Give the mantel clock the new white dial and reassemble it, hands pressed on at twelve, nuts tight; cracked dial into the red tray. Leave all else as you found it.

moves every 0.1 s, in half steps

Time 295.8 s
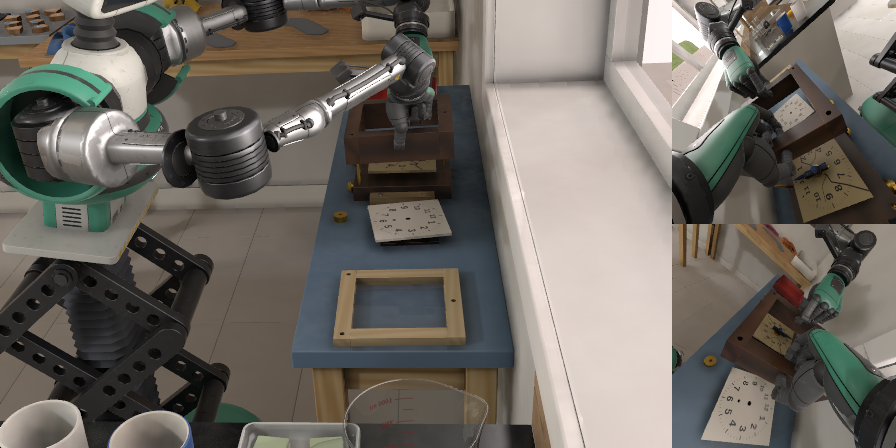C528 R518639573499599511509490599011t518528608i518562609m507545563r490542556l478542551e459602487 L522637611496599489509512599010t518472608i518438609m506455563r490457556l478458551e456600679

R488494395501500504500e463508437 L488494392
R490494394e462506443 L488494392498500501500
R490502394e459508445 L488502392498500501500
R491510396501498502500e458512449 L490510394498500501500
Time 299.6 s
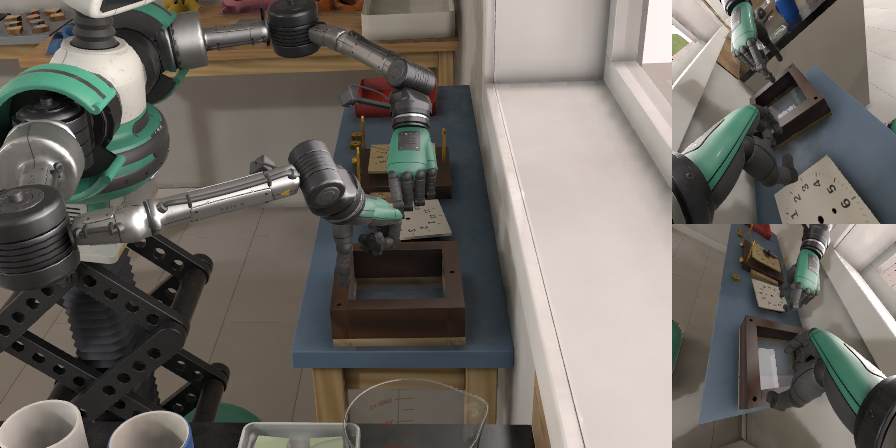C528 R497649498500600505561496579046t515505623i515589624m507544574r490540565l479538558e408606448 L515655545497600494509507599020t517478607i517428608m506457574r490460564l478461559e474602638

R439466551494572502500 L507492593507500496500r500500502e487484571
R441468552494570502500l500501501 L508494590507500496500r500500502e486488564
R451470544494562502500 L508494575507502496500e486492551
R462476532496550501500l500501501 L505496556506502498500e488494536
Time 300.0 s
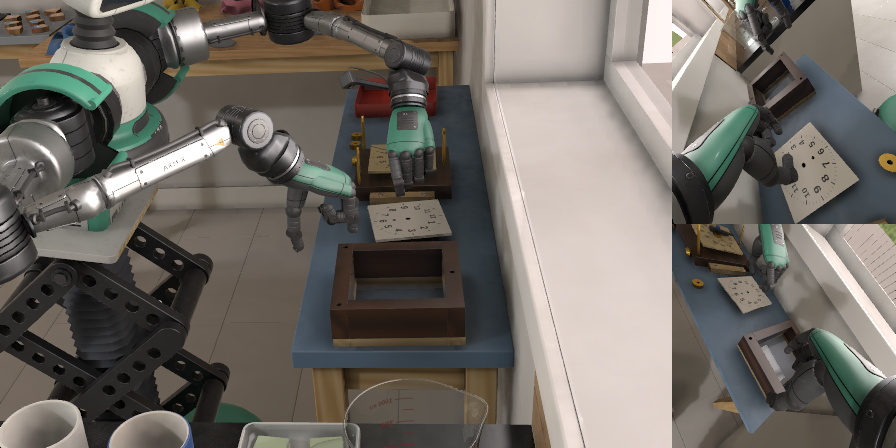C528 R486643507501600500591499542047t515504623i515589624m507544574r490540566l479539559e396605447 L517654563500600498509502600020t517478607i517428608m506457574r490460566l478461559e471600652

R479488518497528500500 L502498530
R492496506498510501500 L502498509503500500500
hold
hold
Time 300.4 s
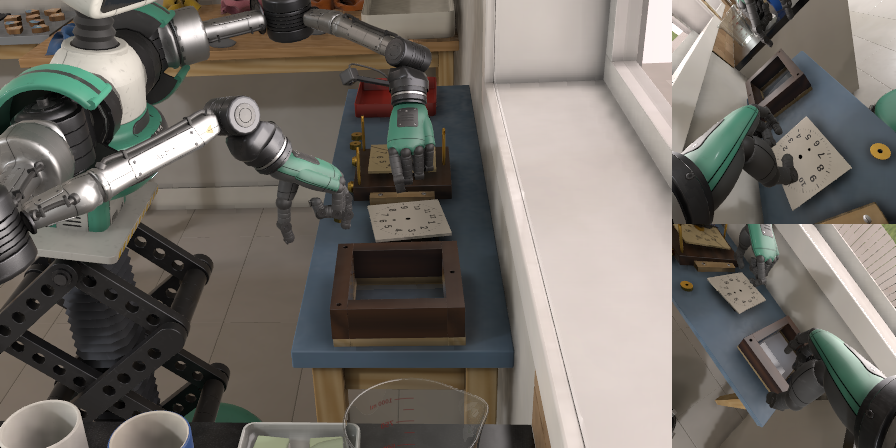C528 R484642508501600499594500535047t515504623i515589624m507544574r490540566l479539559e396605447 L517654565500600500509500600020t517478607i517428608m506457574r490460566l478461559e470599654

B500501500
L498498501 B500507500
B500517500
R501498504 B501530500
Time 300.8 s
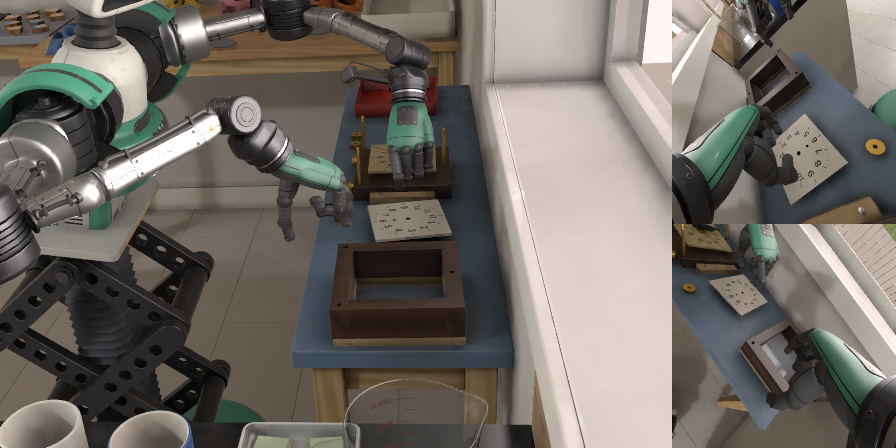C528 R484642512500600500594500535047t515504623i515589624m507544574r490540566l479539559e396605450 L517653569500600501509499600020t517478607i517428608m506457574r490460566l478461559e470599657

B501542500
B501551499
B501557499
B501560499
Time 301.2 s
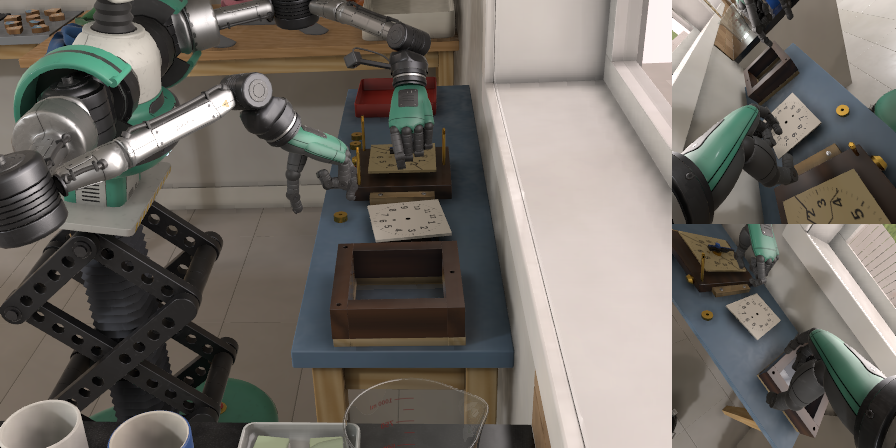C528 R486642535500600499594500535047t515504623i515589624m507544574r490540566l479539559e398605470 L520653592500600500509500600020t517478607i517428608m506457574r490460566l478461559e472599677

B501560500
B501556500
B501551499
B500543499
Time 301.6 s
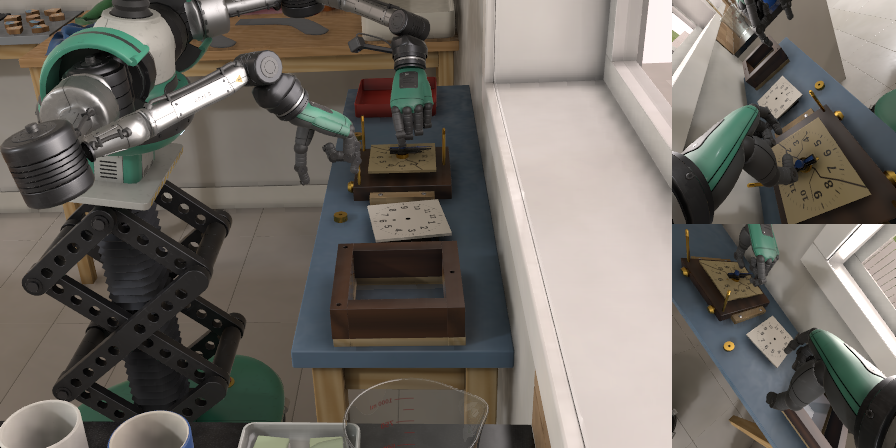C528 R488642558500600499594500534047t515504623i515589624m507544574r490540566l479539559e400605494 L522654615500600500510500600020t517478607i517428608m506457574r490460566l478461559e474599701

B500533500
B500520500
hold
hold
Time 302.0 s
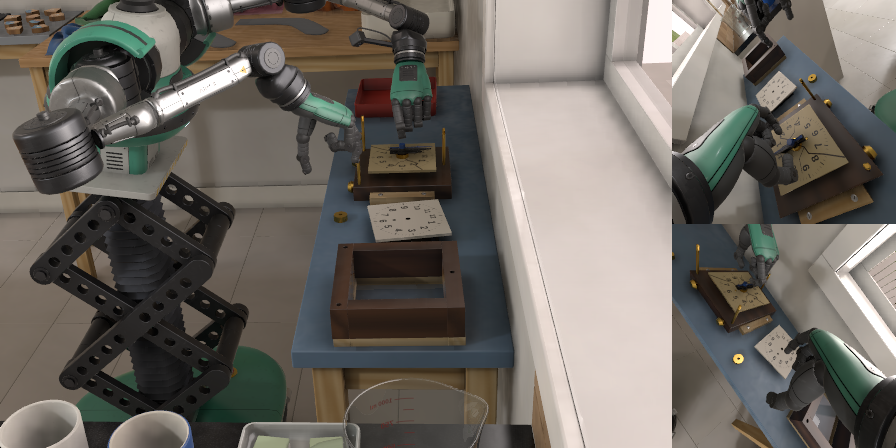C528 R489641566500600499594500534047t515504623i515589624m507544574r490540566l479539559e400605504 L522653622500600499510501600020t517478607i517428608m506457574r490460566l478461559e475599710

hold
hold
hold
hold
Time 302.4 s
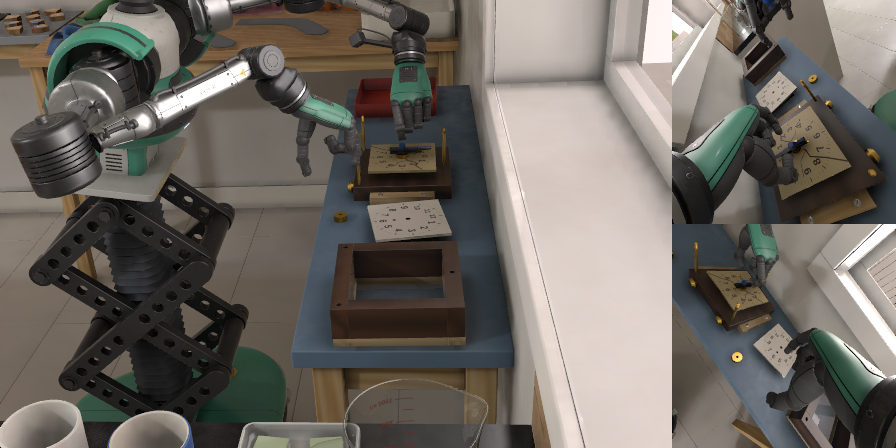C528 R489642565500600499594500534047t515504623i515589624m507544574r490540566l479539559e400605503 L522653621500600500510500600020t517478607i517428608m506457574r490460566l478461559e475599710

hold
hold
hold
hold
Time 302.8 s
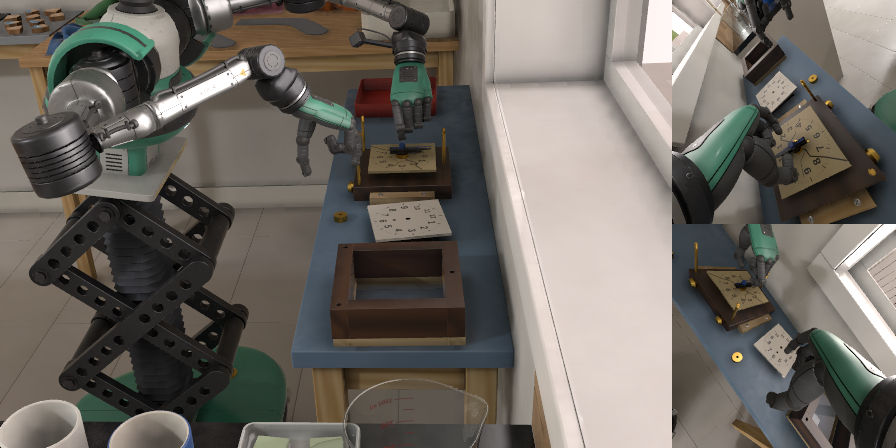C528 R489642564500600499594500534047t515504623i515589624m507544574r490540566l479539559e400605503 L522653621500600500510500600020t517478607i517428608m506457574r490460566l478461559e475599710

L500502500t500499500i500501500
L499516496t500495500i500505500
L497530490
L498532491500498500500i500504500
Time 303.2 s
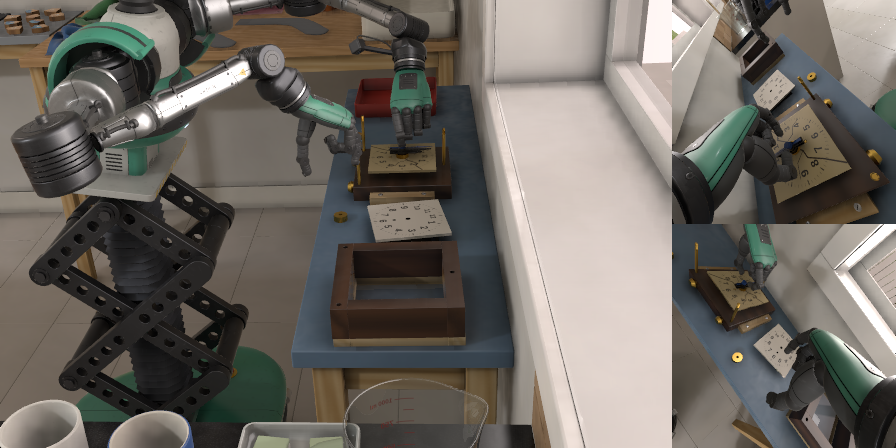C528 R489642565500600499594500534047t515504623i515589624m507544574r490540566l479539559e400605503 L522658620500600500510500600014t517474607i517432608m506457574r490460566l478461559e476601709

L499526496i500502500
Lt500502499
L500504500t500498498i501506498m500500499r500500499l501500499
Lt500499500i500501500m500499500r500499500l501500500
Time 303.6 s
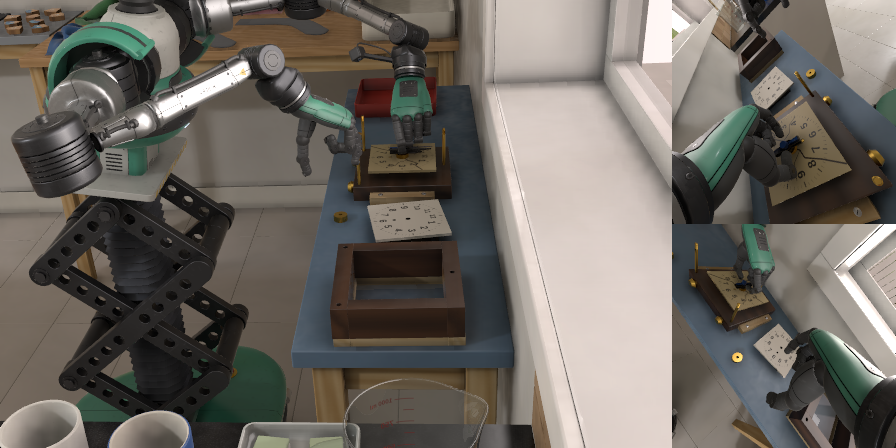C528 R489642565500600499594500534047t515504623i515589624m507544574r490540566l479539559e400605503 L522660620500600500509500600011t517473606i518436607m506457573r490460566l479461559e476602709

Lt500497500i500503499
Lt500499501i500502501m500500501r500500501l500500501
Lt501496500i501505500
Lt501496500
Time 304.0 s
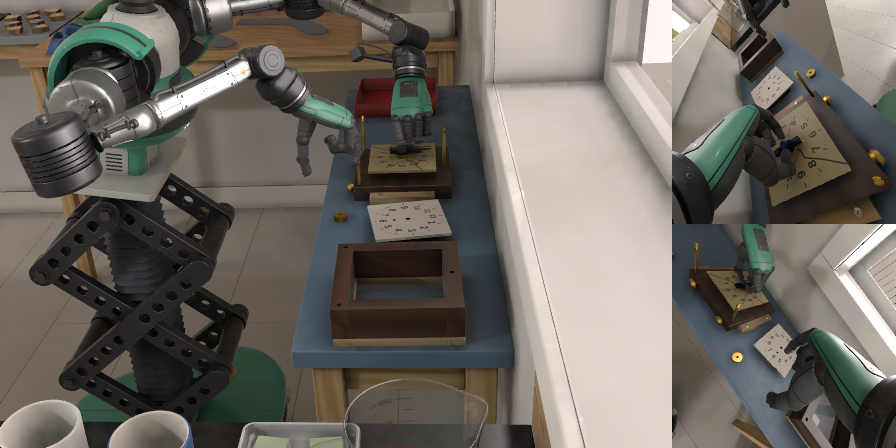C528 R489642565500600499594500534047t515504623i515589624m507544574r490540566l479539559e400605503 L522660620500600500509500600007t517470606i518439608m506457574r490460567l479461560e476602709

Lt500496500i500505500
Lt500497500i500505500
Lt500497500i500505500
Lt500502500i500501500
Lt500497498i501505497m500500499r500500498l500500499
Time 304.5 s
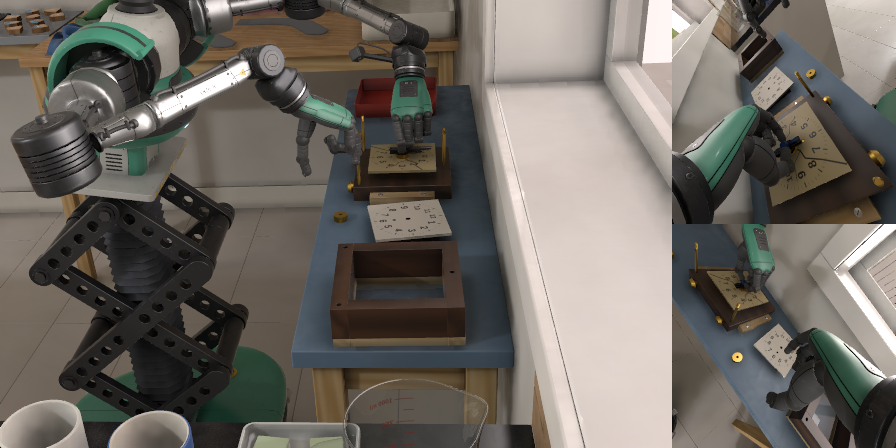C528 R489642565500600499594500534047t515504623i515589624m507544574r490540566l479539559e400605503 L522660620500600500509500600003t517468607i518442609m506457574r490460567l479461560e476602709

Lt501491495i502509494m500500497r500500497l500500497
Lt502487493i503513491r500500497l501500497
Li503513492m500500497r500500497
Lt501487494i503514492m500500497r500500497l501499498
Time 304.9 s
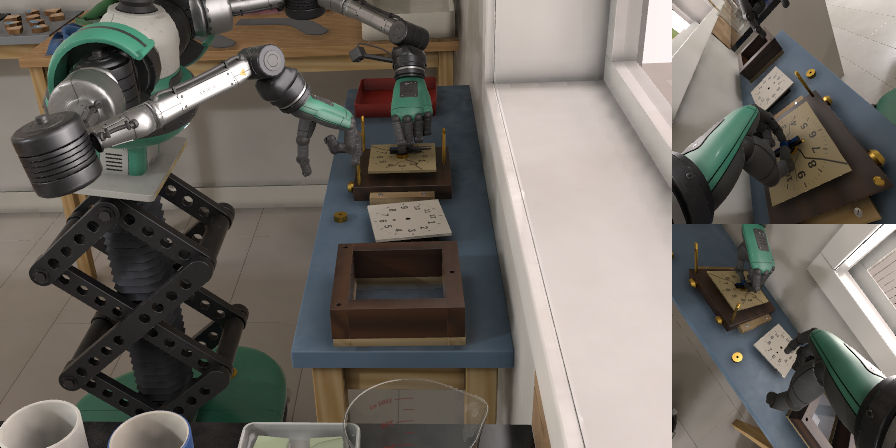C528 R489642565500600499594500534047t515504623i515589624m507544574r490540566l479539559e400605503 L522660620500600500509500600001t518466606i519444608m506457570r490460563l479461557e476602709

Lm500500497r500500497l500500498
Lm500500497r500500497l500500498
Lm500500497r500500497l500500498
hold
